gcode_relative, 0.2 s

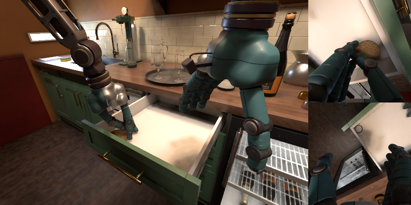R 720 -292 207, 4 6 -100, 57 82 8, 202, tips 0 -119 232, 37 117 235, 0 117 235, -37 117 235. L 715 93 37, 19 -12 -98, -80 56 -22, 0, tips 0 -27 228, 37 -15 248, 0 -51 253, -37 -15 248. Camera 363 -344 445, 72 52 -45, 57 -82 -3

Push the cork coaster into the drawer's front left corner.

T2 G91 G1 X-9.7 Y7.2 Z0.0
T2 M100 (thumb) 0.0 0.0 1.0
T2 M100 (middle) 0.0 -0.3 0.0
